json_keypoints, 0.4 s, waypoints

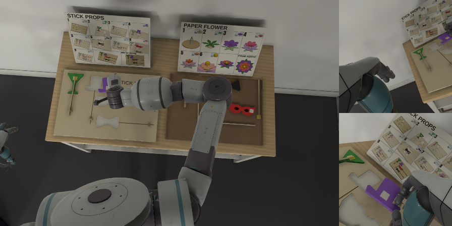R 668 31 65, 0 2 -100, 100 2 0, 5, tips 23 40 134, 27 74 136, 9 56 78. L 403 465 271, 0 1 -100, -100 0 0, 119, tips 21 14 152, 30 -130 154, 6 -130 154. Base. Camera 162 -167 1504, 23 -4 -97, -13 -99 1
{"right": {"points": [668.6, 28.3, 184.7, 655.6, 30.4, 64.8, 680.4, 31.0, 64.7], "thumb": [23.3, 39.9, 133.6], "index": [26.7, 74.1, 135.7], "middle": [8.8, 56.2, 78.4]}, "left": {"points": [403.5, 464.2, 390.6, 333.9, 464.9, 270.6, 472.9, 464.7, 270.5], "thumb": [21.4, 13.5, 151.9], "index": [29.9, -129.6, 153.6], "middle": [5.8, -130.1, 154.5]}, "base": [0.0, 0.0, 0.000]}

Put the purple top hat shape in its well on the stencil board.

{"right": {"points": [698.5, 97.6, 168.2, 688.2, 99.3, 48.3, 708.2, 100.1, 48.2], "thumb": [24.9, 57.8, 124.5], "index": [29.9, 57.4, 126.3], "middle": [8.8, 54.8, 79.5]}, "left": {"points": [403.9, 464.6, 391.1, 334.4, 464.5, 271.1, 473.4, 464.6, 271.1]}}
